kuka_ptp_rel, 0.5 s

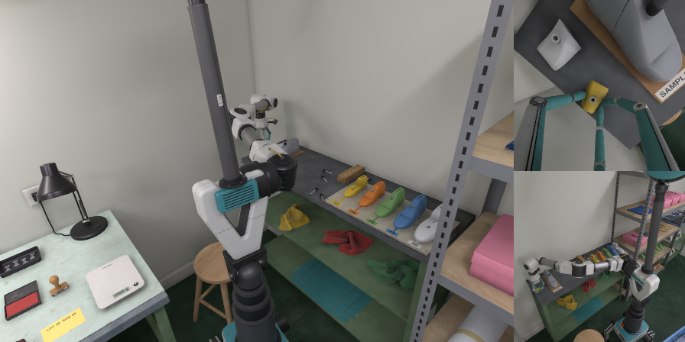R joints 111 -1 104 62 72 83 8, 716 -489 4, 1 -2 -100, -39 92 -2, 24, tips 0 -37 200, 8 6 200, -6 5 200. Torso joints 237. Base. Camera -764 304 813, 78 -39 -49, -49 -87 -9

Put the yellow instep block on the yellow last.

PTP_REL {A1 4.13, A2 -0.34, A3 -2.62, A4 0.18, A5 -2.23, A6 4.39, A7 0.88}
GRIP(9.3)
